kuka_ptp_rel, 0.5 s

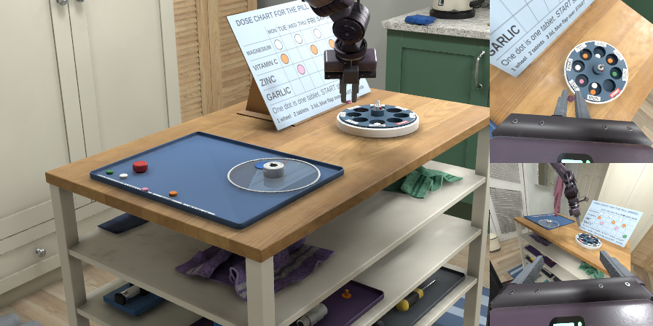R joints -7 48 -5 92 -75 34 165, 356 -198 184, 9 97 -23, 96 -2 28, 110. L joints 39 71 -75 110 -33 -35 -74, 452 283 101, 47 -1 -88, 0 -100 1, 13. Torso joints 893. Base. Camera -1182 374 564, 93 9 -36, 8 -100 -4

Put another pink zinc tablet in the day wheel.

R: PTP_REL {A1 -0.24, A2 0.00, A3 0.17, A4 0.24, A5 0.07, A6 -0.05, A7 0.06}
L: PTP_REL {A1 8.14, A2 -19.82, A3 1.01, A4 -23.31, A5 -2.34, A6 8.49, A7 -17.19}
L: GRIP(8.9)
